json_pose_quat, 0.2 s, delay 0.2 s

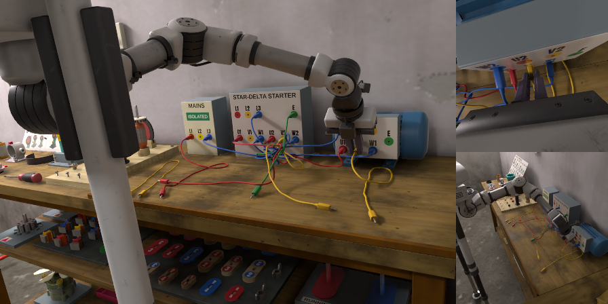R 687 -493 65, 48 -14 -87, -29 -96 -1, 10. Base. Camera -287 -426 343, 93 26 -26, 24 -97 -11
{"arm": {"position": [0.687, -0.493, 0.065], "rotation": [0.034, 0.955, -0.144, 0.256], "gripper": 0.010}, "base": [0.000, 0.000, 0.000]}

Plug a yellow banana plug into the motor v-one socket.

{"arm": {"position": [0.691, -0.494, 0.064], "rotation": [0.037, 0.954, -0.143, 0.261], "gripper": 0.023}}
